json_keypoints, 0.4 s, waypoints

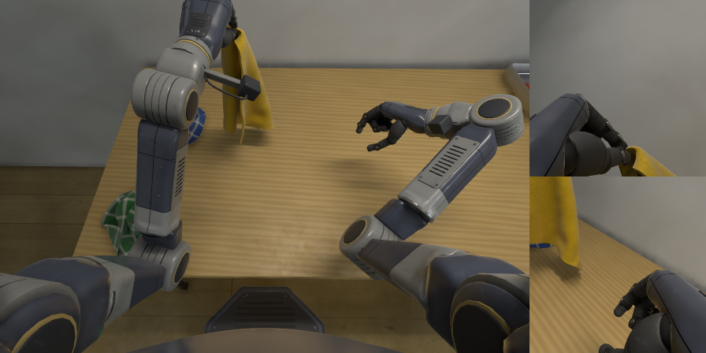R 491 -245 982, -3 45 -89, 90 39 17, 21, tips 15 21 124, 15 72 125, 6 43 75, -10 40 66, -21 39 60. L 583 61 1192, 77 -18 -62, -60 14 -79, 0, tips 15 -42 126, 16 -55 127, 6 -45 63, -10 -43 56, -22 -42 51. Base. Head 0 60. Camera 100 -1 1479, 50 0 -87, 0 -100 0
{"right": {"points": [494.6, -298.9, 1088.9, 472.1, -252.6, 978.6, 509.4, -236.4, 985.5], "thumb": [14.8, 21.4, 124.0], "index": [14.8, 72.3, 125.3], "middle": [5.9, 43.0, 74.6], "ring": [-9.8, 40.2, 65.9], "little": [-21.4, 38.6, 59.9]}, "left": {"points": [490.6, 82.7, 1265.6, 576.6, 62.7, 1183.7, 588.6, 59.9, 1199.5], "thumb": [14.7, -41.8, 125.7], "index": [16.3, -55.1, 126.6], "middle": [6.2, -45.0, 62.7], "ring": [-9.8, -42.7, 55.7], "little": [-22.0, -42.1, 50.8]}, "base": [0.0, 0.0, 0.000], "head": [0.000, 1.050]}

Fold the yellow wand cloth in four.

{"right": {"points": [494.8, -298.8, 1088.9, 472.3, -252.5, 978.5, 509.5, -236.4, 985.4], "thumb": [14.6, 21.3, 124.0], "index": [14.5, 72.3, 125.2], "middle": [5.7, 43.1, 74.7], "ring": [-9.8, 40.3, 65.7], "little": [-21.2, 38.6, 60.0]}, "left": {"points": [458.0, 77.9, 1289.7, 551.3, 55.3, 1217.0, 561.7, 52.8, 1233.9], "thumb": [20.8, -85.2, 102.2], "index": [25.5, -12.4, 100.5], "middle": [6.2, -45.0, 62.6], "ring": [-10.3, -42.6, 55.6], "little": [-21.5, -41.7, 50.9]}, "base": [0.0, -0.7, 0.000], "head": [-0.001, 1.051]}
